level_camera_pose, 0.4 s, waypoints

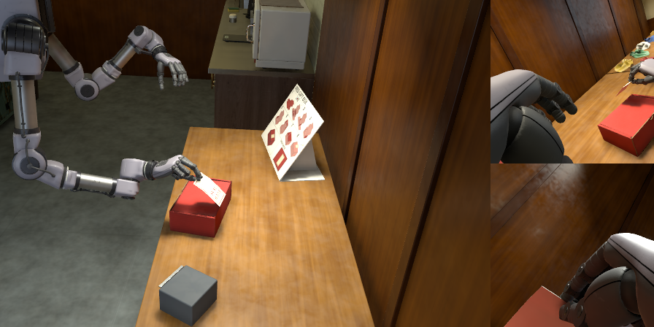R -117 796 1320, 86 47 -20, 45 -88 -12, 0, tips 15 43 124, 21 54 126, 5 54 125, -12 43 56, -28 40 51. L -267 645 1769, 13 88 -46, -72 40 57, 78, tips 15 0 125, 25 -93 125, 5 -93 125, -15 -93 122, -38 -93 107. Base. Camera 1763, 2 49 87, 100 -5 0
R471699580586547480545412488000t500500500i500500500m500500500r500500500l500500500 L433661692513588454428540557078t500500500i500500500m500500500r500500500l500500500 B500500500

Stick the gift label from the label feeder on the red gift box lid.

R473702592585549483548413491000t501508497i499494498m500497499l500499500 L433661692513588454428540557077
